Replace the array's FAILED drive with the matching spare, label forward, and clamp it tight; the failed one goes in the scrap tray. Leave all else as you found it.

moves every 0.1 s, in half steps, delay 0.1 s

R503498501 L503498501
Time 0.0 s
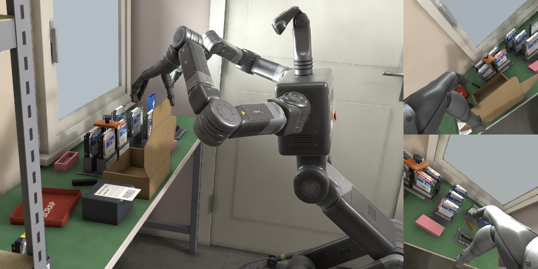C519 R487612709500600500405500532096t515488623i521606624m504606625r487607622l472604602e555591761 L467597606500600500595500468096t515512623i521394624m504394625r487393622l472396602e513590535

R503492501 L504492501
R504478501501500502500e506478498 L506476500e494496508
R506460500e513458496 L506458500501500502500e492488513
R506444500e516442492 L506446500e494476515
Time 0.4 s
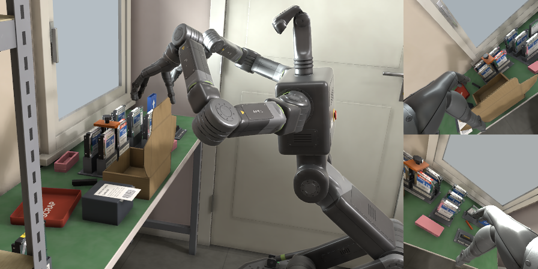C519 R487610709500600500405500532096t515488623i521606624m504606625r487607622l472604602e555590761 L467594606500600500595500468096t515512623i521394624m504394625r487393622l472396602e513590535

R504438501e514438491 L504440501e493468517
R503454501e510452492 L503454501e496472514
R501462502e511458494 L499460503e499472511
R501460502e513454494 L501458502e501468510
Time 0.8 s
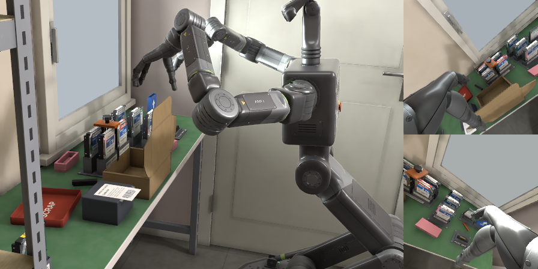C519 R487599709500600500405499531096t515488623i521606624m504606625r487607622l472604602e558578760 L468584605500600500595500468096t515512623i521394624m504394625r487393622l472396602e512584539

R503454501e513448494 L503452501e503464509
R503452501e513448494 L503452501e501464510
R501454502e511448494 L501454502e501464510
R501456502e509450495 L501458502e498468513
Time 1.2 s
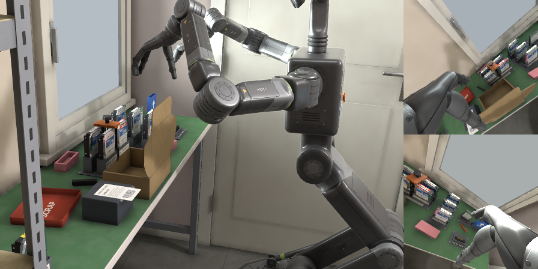C519 R487590709500600500405499531096t515488623i521606624m504606625r487607622l472604602e560568758 L468574605500600501595501468096t515512623i521394624m504394625r487393622l472396602e512577540

R500468500e507460496 L499466503e498478513
R501484502499500498500e506470498 L499482503e499488511
L501492502500500500500e500496506
hold
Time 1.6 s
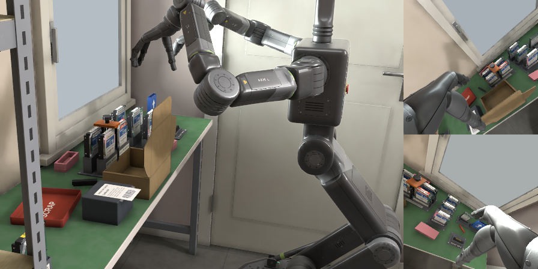C519 R487585709500600500405500531096t515488623i521606624m504606625r487607622l472604602e562559757 L467569606500600500595500468096t515512623i521394624m504394625r487393622l472396602e512572543

hold
hold
hold
hold
Le506486492
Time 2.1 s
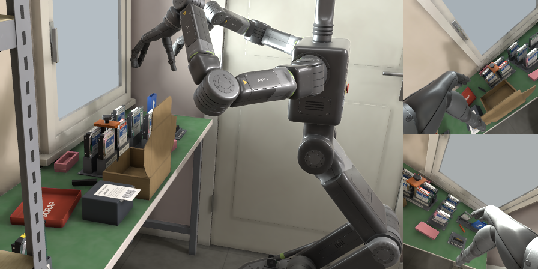C519 R487585709500600500405500531096t515488623i521606624m504606625r487607622l472604602e562559757 L467570606500600500595500468096t515512623i521394624m504394625r487393622l472396602e512573543

Le514470480
L503496501e518462477
L503496501500500500500e519462477
Le517464482
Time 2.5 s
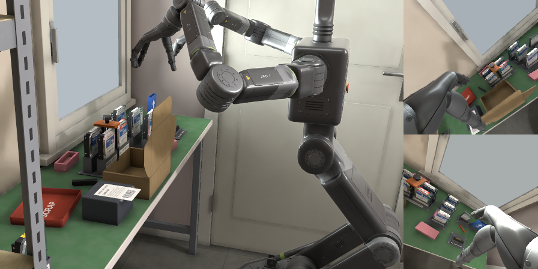C519 R487585709500600500405500531096t515488623i521606624m504606625r487607622l472604602e562559757 L467569606500600500595500468096t515512623i521394624m504394625r487393622l472396602e514568540

Le519464481
Re500498500 Le518468483
hold
R503500501
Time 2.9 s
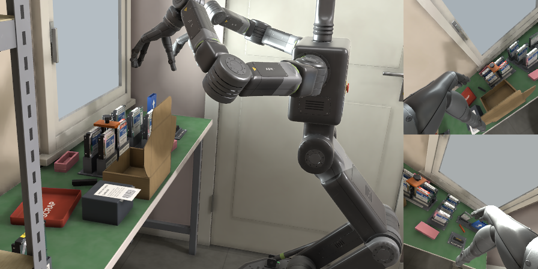C519 R487585709500600500405500531096t515488623i521606624m504606625r487607622l472604602e562558757 L467569606500600500595500468096t515512623i521394624m504394625r487393622l472396602e518561536

hold
hold
hold
hold
L506498494
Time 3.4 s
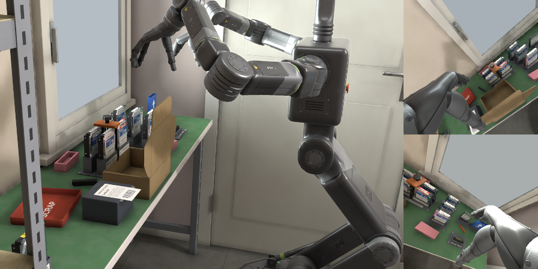C519 R487585709500600500405500531096t515488623i521606624m504606625r487607622l472604602e562558757 L467569606500600500595500468096t515512623i521394624m504394625r487393622l472396602e518560536

L509498478497498503500e520490483
L515500457495496504500e538486464
L522506435495494504500e555486452
L531516422496492501500e571492442
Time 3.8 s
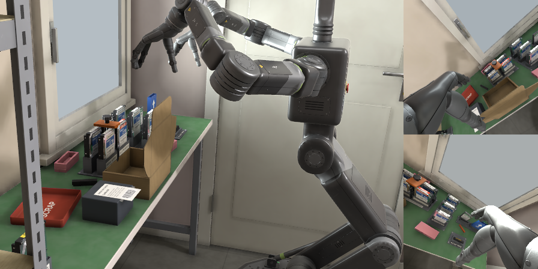C519 R487585709500600500405500531096t515488623i521606624m504606625r487607622l472604602e562558757 L468570600498600498595501470096t515512623i521394624m504394625r487393622l472396602e522559532

L537524422500494500500e578504442
L540530431504494499500e577518447
L535530448505496496500e562522460
L527524468505498496500e544518474
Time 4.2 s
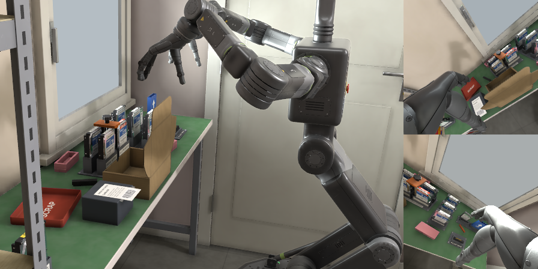C519 R487585709500600500405500531096t515488623i521606624m504606625r487607622l472604602e562559757 L475576584499600498597501475096t515512623i521394624m504394625r487393622l472396602e537559520

L516512486
hold
hold
hold
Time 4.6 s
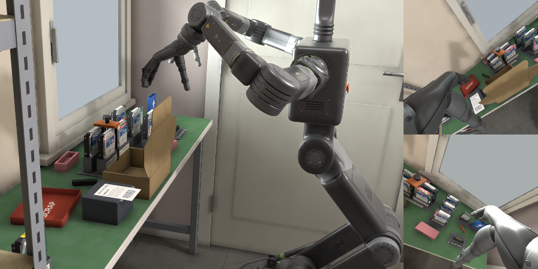C519 R487585709500600500405500531096t515488623i521606624m504606625r487607622l472604602e562558757 L478578581500600500597500475096t515512623i521394624m504394625r487393622l472396602e543562516

hold
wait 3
L505494503
hold
R503498501
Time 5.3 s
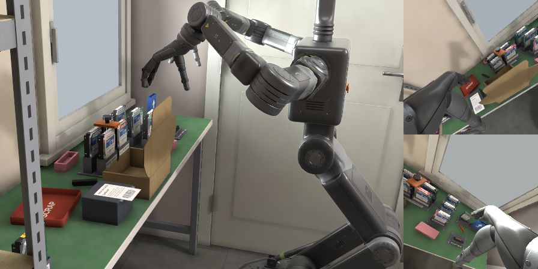C519 R487585709500600500405500531096t515488623i521606624m504606625r487607622l472604602e562558757 L478578581500600500597500475096t515512623i521394624m504394625r487393622l472396602e543562516

hold
hold
R501502496500506500500t500501501i500499501m500498500r500498500l500499501
R498508488501514502500t500507501i500493501m500493500r500493500l500495503
R494514477501522502500t500511501i500488501m500488500r500488500l500492504
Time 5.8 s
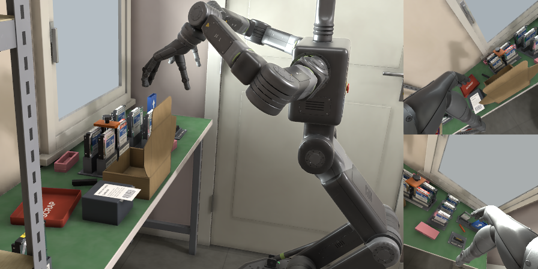C519 R486585708500600500406500534096t515489623i521604625m504605625r487605622l472603603e562558757 L478578581500600500597500475096t515512623i521394624m504394625r487393622l472396602e543562516

R494520468500528500500t500515501i500486501m500488500r500488500l501492504
R492524463500534500500t500513500i500488500m500488500r500488500l501492504
R491526461500538500500t500512500i500489500m500488500r500488500l500492503
R489526461500538500500t500513500i500490500m500488500r500488500l500491502e456496445
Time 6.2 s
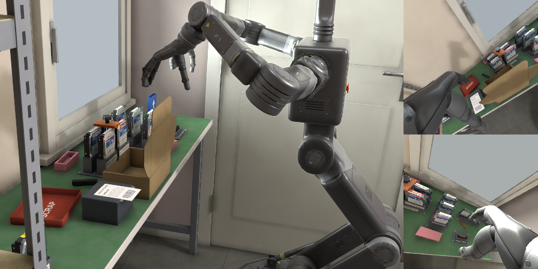C519 R484590701500600500415500553067t515506624i521587626m504589625r488589622l473593608e555558751 L478578581500600500597500475096t515512623i521394624m504394625r487393622l472396602e543562516

R491526461498538501500t500506500i500491500m500489500r500490500l500488501e463484447
R490526459498538501500t500504500i500495500m500495500r500495500l500495500e462476439
R491524461500538500500t500503500i500497500m500497500r500497500l500496500e466472438
R491526461500538500500t500499500l500497500e465476434
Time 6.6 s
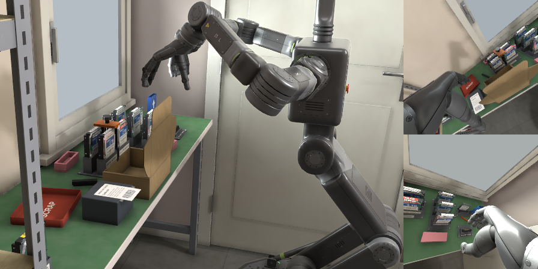C519 R482596693500600500432500574048t515515624i521577626m504578625r488578622l472582609e547556740 L478578581500600500597500475096t515512623i521394624m504394625r487393622l472396602e543562516

R491526461501538502500t500507499i500495499m500497499l500497500e470482430
R490526459501538502500t500501500i500499500m500499500l500499500e472488429
R489524461500538500500t500506500i500498500m500498500e472502429
R489524461500538500500t500499500i500502500m500501500e473512427
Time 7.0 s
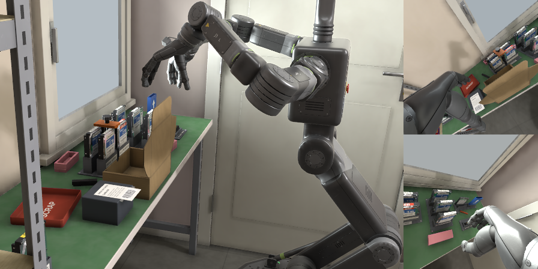C519 R479601684500600500454500589042t515518624i521575625m504576625r488577622l472579609e541552726 L478578581500600500597500475096t515512623i521394624m504394625r487393622l472396602e543562516

R491528461500538500500
R490526459500538500500m500501500
R491526461500538500500
R490526459498538501500
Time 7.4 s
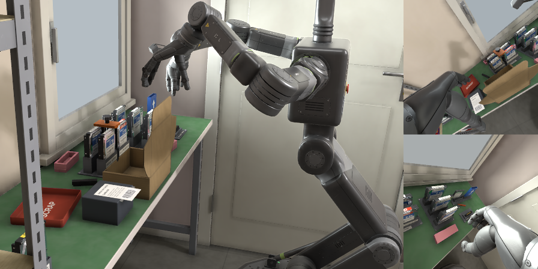C519 R476607676500600500480500598043t515518624i521576625m504576625r488577622l472579609e536555712 L478578581500600500597500475096t515512623i521394624m504394625r487393622l472396602e542562516

R491526461501538502500
R492524463500536500500
R493522467500532500500
R494514477500524500500
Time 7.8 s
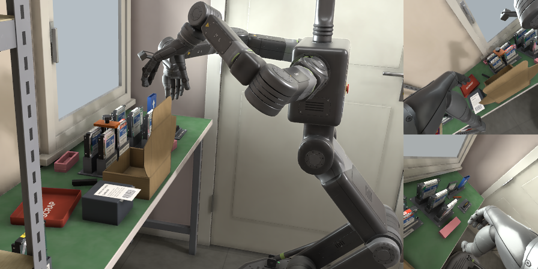C519 R474613668500600500506500600044t515518624i521576625m504576625r488577622l472579609e533561695 L478578581500600500597500475096t515512623i521394624m504394625r487393622l472396602e542562517

R497510484501516502500
hold
R502500499
hold
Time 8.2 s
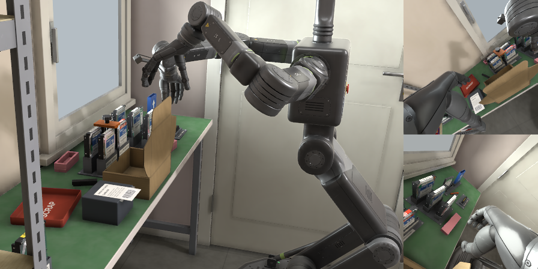C519 R473615665500600500516500599044t515518624i521576625m504576625r488577622l472579609e533564685 L478578581500600500597500475096t515512623i521394624m504394625r487393622l472396602e542562517

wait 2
L503498501
hold
R507496502
hold
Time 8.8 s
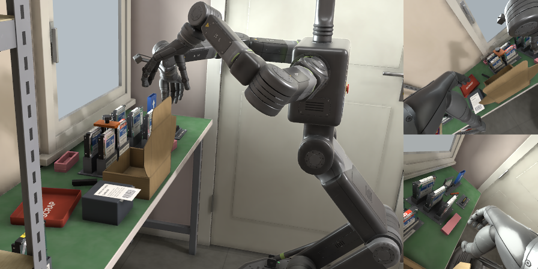C519 R473615665500600500516500599044t515518624i521576625m504576625r488577622l472579609e533564685 L478578581500600500597500475096t515512623i521394624m504394625r487393622l472396602e542562517

hold
hold
hold
B503502500
B511507501
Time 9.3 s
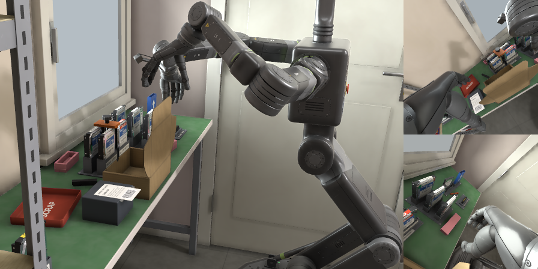C519 R473614665500600500516500599044t515518624i521576625m504576625r488577622l472579609e533564685 L478578581500600500597500475096t515512623i521394624m504394625r487393622l472396602e542562517

B523514502
B535521502
R490504501499502498500 B545527502
R490504501 B552531503
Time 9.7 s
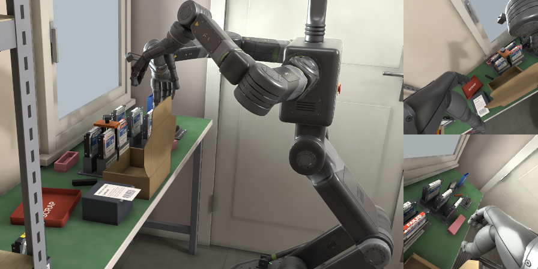C519 R462614662499600500515500599044t515518624i521576625m504576625r488577622l472579609e524564682 L467577578500600500597500476096t515512623i521394624m504394625r487393622l472396602e534562514

B556533504
B556533504
B551530503
B544527503
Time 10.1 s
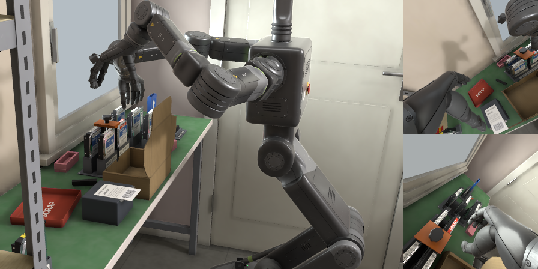C519 R434615654500600500515500599044t515518624i521576625m504576625r488577622l472579609e498564676 L440578571500600500597500477096t515512623i521394624m504394625r487393622l472396602e510562508

B536522502
B525515502
B512507501
hold
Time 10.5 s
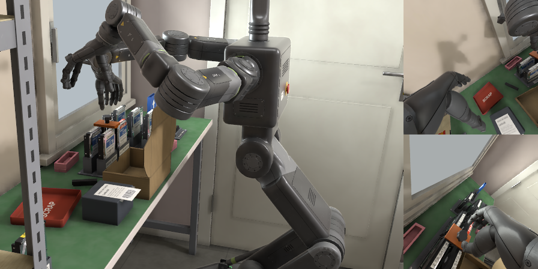C519 R419615650500600500515500599044t515518624i521576625m504576625r488577622l472579609e480564672 L425578566501600500597500477096t515512623i521394624m504394625r487393622l472396602e493562503

hold
hold
hold
hold
